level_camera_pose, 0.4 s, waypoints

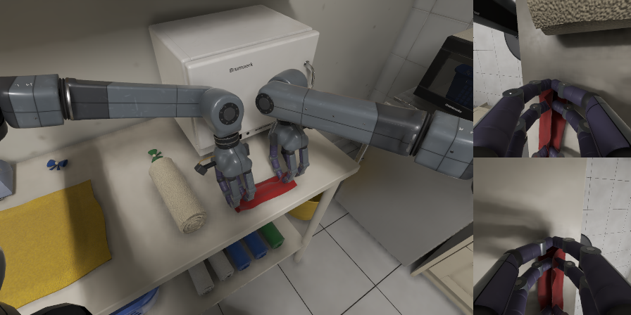R 158 575 469, 13 97 -22, 49 -26 -83, 0, tips 22 -5 177, 22 7 177, -22 10 177, -22 -7 177. L 3 574 382, 13 96 -23, -49 26 83, 0, tips 22 5 176, 22 -8 177, -22 -9 177, -22 9 177. Head 14 47. Camera 606, 0 73 68, 100 0 0
R539644367513597478549474417000t500500500i500500500m500500500r500500500 L501643345513596477451526583000t500500500i500500500m500500500r500500500 E500500

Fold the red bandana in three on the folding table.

R539644369508599488550486415021t500485499i500513499m500512499r500485499 L500643347507599488449514585020t500515500i500488499m500488499r500513499
